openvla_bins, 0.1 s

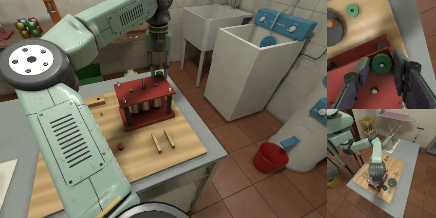R -16 -146 607, 0 71 70, 100 2 -2, 36. Base. Head -10 45. Camera 493, 0 -71 -70

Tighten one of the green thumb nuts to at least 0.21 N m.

128 128 128 128 99 100 77 128 128 128 128 128
